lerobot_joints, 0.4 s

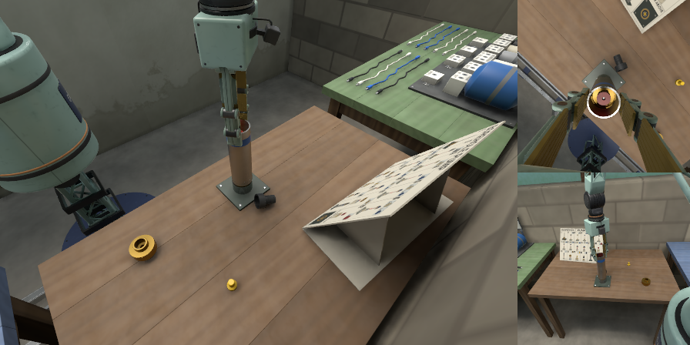R joints 54 40 123 0 17 -2, 406 -510 234, 0 0 -100, -78 -62 0, 59. Torso joints 253. Camera 136 -888 584, 44 50 -74, 75 -67 0
{"j1.pos": 53.6, "j2.pos": 40.1, "j3.pos": 122.8, "j4.pos": 0.0, "j5.pos": 17.1, "j6.pos": -2.0, "grip.pos": 33, "t1.pos": 252.6}

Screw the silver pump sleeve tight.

{"j1.pos": 53.6, "j2.pos": 40.2, "j3.pos": 122.9, "j4.pos": -0.2, "j5.pos": 16.9, "j6.pos": 35.5, "grip.pos": 28, "t1.pos": 252.5}
